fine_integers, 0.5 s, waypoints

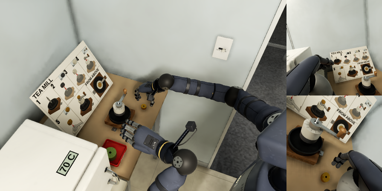R 652 -303 72, 0 0 -100, 100 -4 0, 62, tips 15 8 124, 24 85 125, 7 86 125, -10 40 66, -21 39 60. L 480 -7 333, 52 -42 -74, -85 -26 -45, 96, tips 15 12 123, 21 -106 124, 4 -106 125, -13 -107 122, -28 -104 102. Camera 211 401 1109, 35 -54 -77, -84 -54 0
65217,-30325,7167,-22629,-21731,22,6213,1505,805,12383,2408,8481,12542,669,8557,12519,-978,4005,6581,-2133,3864,5981,48012,-665,33302,-22127,18964,-11230,9600,1507,1200,12308,2110,-10566,12424,398,-10619,12530,-1254,-10691,12154,-2814,-10437,10222

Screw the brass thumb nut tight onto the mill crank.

65240,-30664,6169,-22602,-21751,-5,6201,1512,813,12385,2397,8408,12552,674,8559,12520,-980,4009,6598,-2109,3865,5983,48019,-664,33298,-22120,18978,-11232,9600,1504,1195,12310,2112,-10562,12425,398,-10616,12531,-1257,-10692,12153,-2816,-10435,10223
